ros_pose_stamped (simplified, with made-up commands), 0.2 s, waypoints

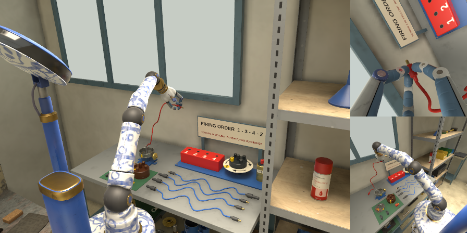R 719 115 358, 62 -23 -75, -26 84 -47, 9, tips 0 -7 145, 15 7 146, -13 7 145. Base. Camera -582 -724 879, 78 52 -36, 54 -84 -5
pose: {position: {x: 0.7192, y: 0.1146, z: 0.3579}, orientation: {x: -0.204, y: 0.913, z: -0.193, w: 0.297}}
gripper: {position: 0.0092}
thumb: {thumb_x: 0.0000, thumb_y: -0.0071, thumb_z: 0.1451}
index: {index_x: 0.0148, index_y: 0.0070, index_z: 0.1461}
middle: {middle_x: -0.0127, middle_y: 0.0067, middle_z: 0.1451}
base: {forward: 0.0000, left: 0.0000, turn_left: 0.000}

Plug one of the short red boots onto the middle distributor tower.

pose: {position: {x: 0.7068, y: 0.0968, z: 0.4189}, orientation: {x: -0.220, y: 0.904, z: -0.120, w: 0.345}}
gripper: {position: 0.0000}
thumb: {thumb_x: 0.0000, thumb_y: -0.0010, thumb_z: 0.1417}
index: {index_x: -0.0008, index_y: 0.0001, index_z: 0.1376}
middle: {middle_x: -0.0018, middle_y: 0.0022, middle_z: 0.1397}
